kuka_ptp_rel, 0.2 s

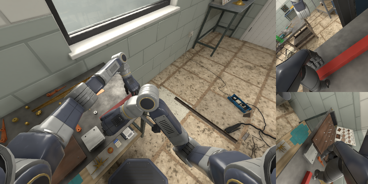R joints -9 26 -35 115 52 -97 -75, 288 113 148, 35 36 -87, -71 70 0, 23, tips 15 21 124, 15 74 126, 6 43 74, -10 41 66, -21 39 59. L joints -2 67 -52 22 78 -102 -117, 531 48 22, -3 4 -100, 75 67 0, 46, tips 15 -16 124, 20 -78 125, 4 -77 125, -12 -77 122, -27 -80 110. Torso joints 569. Base. Head 0 53. Camera 108 0 623, 60 0 -80, 0 -100 0

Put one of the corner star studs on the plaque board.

R: GRIP(22.7)
L: PTP_REL {A1 1.03, A2 0.56, A3 0.56, A4 2.91, A5 0.04, A6 -1.81, A7 2.25}
